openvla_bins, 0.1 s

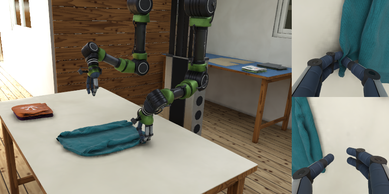R -297 -27 1521, -10 96 24, -52 -26 81, 26, tips 0 -22 145, 12 21 146, -12 21 146. L -10 202 1313, -7 94 32, -62 -29 73, 0, tips 0 9 145, 12 -2 147, -12 -3 146. Base. Camera 609, 3 -95 -30

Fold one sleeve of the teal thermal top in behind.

128 128 128 128 128 128 54 128 128 128 128 128 128 128 128 128 130 128 122 126 130 128 0 128 128 128 128 128 128 128 128 128 128 128 128
